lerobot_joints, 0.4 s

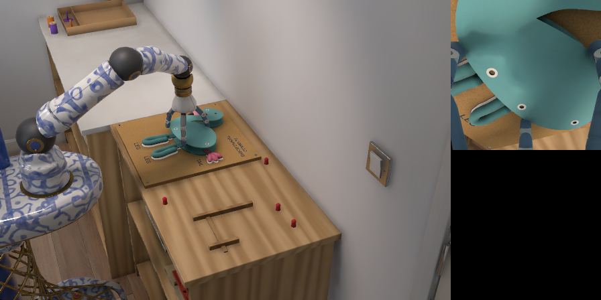R joints 10 53 45 85 -42 61 100, 568 164 53, 0 -2 -100, 58 -82 2, 142, tips 0 -81 146, 73 42 145, -71 40 146. Torso joints 518. Base. Camera 45 -1510 1151, 31 77 -56, 92 -38 -2
{"j1.pos": 9.8, "j2.pos": 52.6, "j3.pos": 45.3, "j4.pos": 84.7, "j5.pos": -41.6, "j6.pos": 60.9, "j7.pos": 100.2, "grip.pos": 100, "thumb_x.pos": 0.0, "thumb_y.pos": -81.2, "thumb_z.pos": 145.9, "index_x.pos": 73.1, "index_y.pos": 41.8, "index_z.pos": 145.1, "middle_x.pos": -70.7, "middle_y.pos": 40.4, "middle_z.pos": 146.2, "t1.pos": 518.4, "forward.pos": 0.0, "left.pos": 0.0, "turn_left.pos": 0.0}

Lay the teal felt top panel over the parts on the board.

{"j1.pos": 9.2, "j2.pos": 53.0, "j3.pos": 45.2, "j4.pos": 84.4, "j5.pos": -41.9, "j6.pos": 60.5, "j7.pos": 100.7, "grip.pos": 94, "thumb_x.pos": 2.0, "thumb_y.pos": -79.7, "thumb_z.pos": 146.0, "index_x.pos": 57.3, "index_y.pos": 36.5, "index_z.pos": 150.1, "middle_x.pos": -58.9, "middle_y.pos": 39.8, "middle_z.pos": 149.4, "t1.pos": 517.8, "forward.pos": 0.0, "left.pos": 0.1, "turn_left.pos": 0.0}
